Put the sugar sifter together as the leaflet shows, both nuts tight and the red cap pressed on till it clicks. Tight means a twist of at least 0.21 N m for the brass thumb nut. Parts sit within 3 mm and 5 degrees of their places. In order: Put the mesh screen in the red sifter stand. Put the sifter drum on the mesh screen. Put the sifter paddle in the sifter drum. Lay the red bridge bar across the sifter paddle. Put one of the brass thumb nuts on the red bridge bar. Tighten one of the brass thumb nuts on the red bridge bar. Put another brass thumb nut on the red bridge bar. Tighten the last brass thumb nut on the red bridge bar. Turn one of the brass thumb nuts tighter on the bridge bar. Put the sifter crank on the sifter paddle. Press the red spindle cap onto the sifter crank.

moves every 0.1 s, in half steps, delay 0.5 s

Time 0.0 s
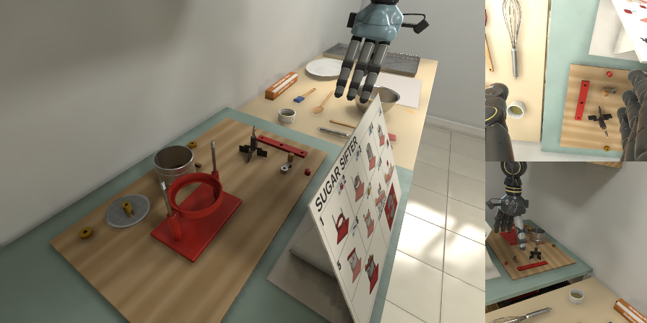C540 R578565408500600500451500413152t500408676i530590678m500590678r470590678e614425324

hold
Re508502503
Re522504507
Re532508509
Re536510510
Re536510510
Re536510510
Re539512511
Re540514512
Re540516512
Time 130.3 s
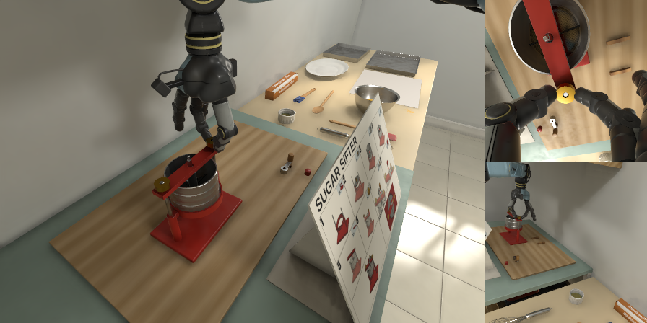C540 R484577356500600500443500582022t500476675i530595676m500521678r470595677e597502376

R501500499500584500500e499476493
R499498499500584500500
R500500500500586500500e500474492
R500498500500580500500
R500498500500570500500e499478493
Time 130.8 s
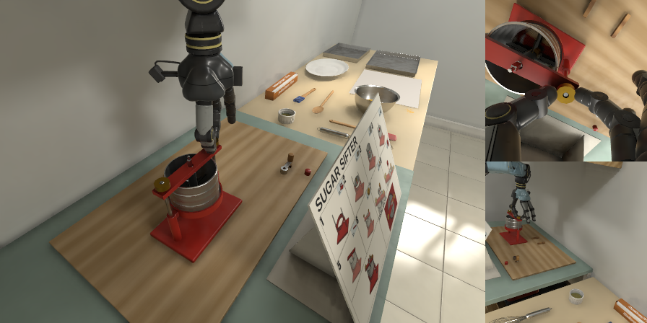C540 R484577356501600500524500597022t500476675i530595676m500521678r470595677e597494374

R500500500500546500500
hold
hold
R500498500t500511497m500483494
Rt500505499m500493498
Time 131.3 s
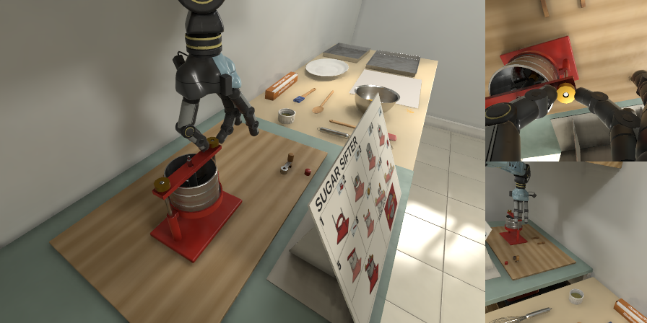C540 R484577356501600500579500561022t500476675i530595676m500521678r470595677e597488372

Rt500499500m500500501
R500498500500494500500m500501500
R500498500500472500500e504512504
R500498500499446501500t500500499m500501499
R500500500499428501500t500498499m500502499e507528510
R500500500500420500500t500495500i500507497m500505500r500507497e504530510
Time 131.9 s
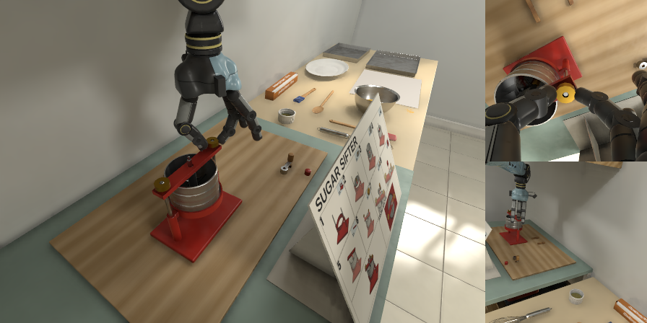C540 R484577356501600500587500549024t500475676i530595676m500522678r470595677e596486372

R500502500500416500500t500495500i500516491m500505500r500517491e501530510
R500500500500416500500t500497500i500517490r500517490e500528508
R500500500500416500500i500516490r500514491e502528509
R500500500500416500500i500513491r500512491
R500500500500416500500i500510492r500511491e501526507
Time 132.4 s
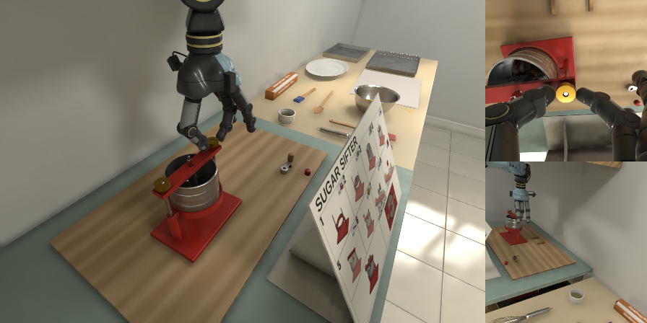C540 R484577356500600499553501585029t500472675i530596675m500525678r470596676e597491374

R499500499500416500500i500508494r500509493
R500502500500416500500e500524506
R500500500500416500500e500524506
R499500499500416500500r500501499e500526506
R499500499500416500500
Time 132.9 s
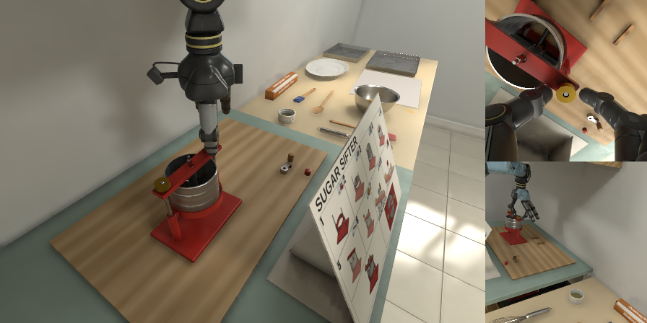C540 R484577356501600499486501599036t500469675i530618662m500528678r470617663e597497375

R499500499500418500500e498520504
R500500500500418500500e500526506
R500500500500416500500
R500500500500416500500e500518503
R500500497500416500500
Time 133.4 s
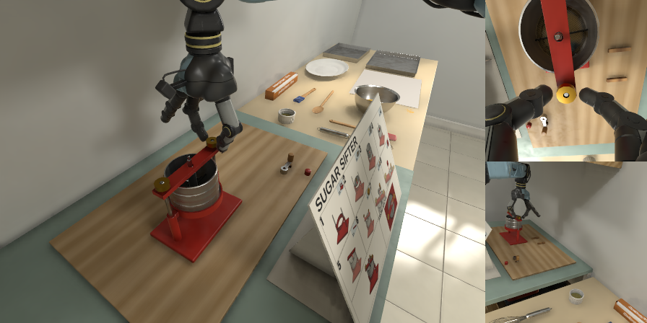C540 R483577355500600499416501554036t500469675i530625657m500528678r470623659e597504377

R500502500500416500500e500518503
R500498500500416500500e500518503
R501498499500416500500e500518503
R501500499500416500500e500518503
R501500499500416500500
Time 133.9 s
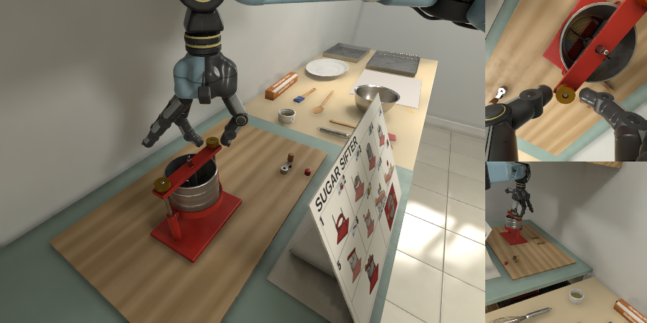C540 R483577355500600499401500488036t500469675i530625657m500528678r470623658e597508378

R500500500500416500500e499514501
R500500500500416500500e496516501
R500500500500418500500e496516501
R500500500500418500500
R501500499500416500500e499514501
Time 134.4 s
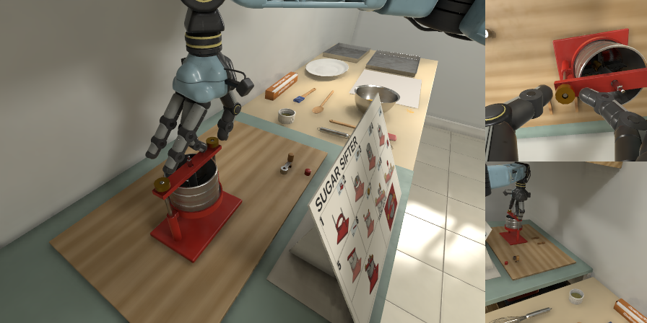C540 R484577355500600499444499417036t500469675i530625657m500528678r470623658e597514378

R500500500501416501500
R500502500501416501500e501514501
R500500500500416500500e501514501
R500500500500416500500e501514501
R500500500500416500500e497508500
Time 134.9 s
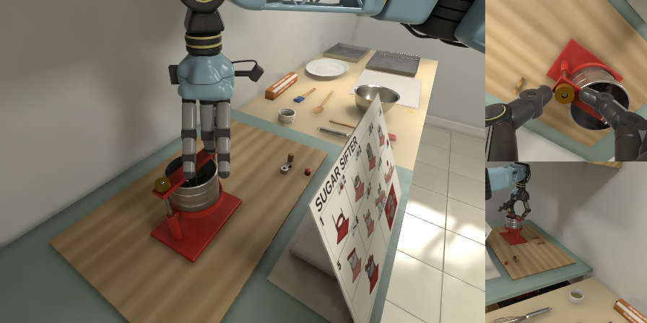C540 R484577355501600499518499402036t500469675i530625657m500528678r470623658e597517379

R501500499500416500500e497508500
R500500500500418500500e497508500
R500498500500420500500e501510501
R500500500500432500500
R500500500500462500500
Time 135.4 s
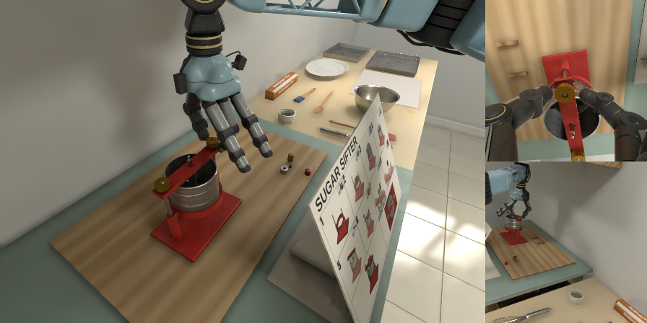C540 R484577355500600499577499437036t500469675i530625657m500528678r470623658e597520379

R500500500500488500500
hold
R500500500
Rt500501500m500498500
R500500500500502500500t500504500m500496500
